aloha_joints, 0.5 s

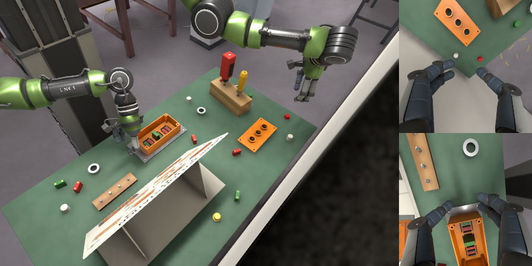R joints -60 -13 104 -37 -89 -120, 271 -31 931, -13 -26 -96, -99 11 10, 45, tips 0 -32 146, 12 29 147, -12 31 147. L joints 19 38 59 -40 -108 -80, 610 479 1068, 0 0 -100, -62 78 0, 40, tips 0 29 145, 12 -28 146, -12 -28 146. Torso joints 816. Base. Camera 736 -222 1604, -37 48 -79, 74 67 6
[0.340, 0.667, 1.030, -0.692, -1.877, -1.397, 0.32, 0.000, 0.029, 0.145, 0.012, -0.028, 0.146, -0.012, -0.028, 0.146, -1.045, -0.230, 1.819, -0.643, -1.546, -2.099, 0.36, 0.000, -0.032, 0.146, 0.012, 0.029, 0.147, -0.012, 0.031, 0.147, 0.816, 0.000, 0.000, 0.000]

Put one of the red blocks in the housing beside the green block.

[0.341, 0.669, 1.027, -0.691, -1.875, -1.396, 0.32, 0.000, 0.029, 0.145, 0.012, -0.028, 0.146, -0.012, -0.028, 0.146, -0.549, -0.489, 1.987, -0.654, -1.478, -2.038, 0.34, 0.000, -0.030, 0.145, 0.012, 0.029, 0.147, -0.012, 0.030, 0.147, 0.816, 0.000, 0.000, 0.000]
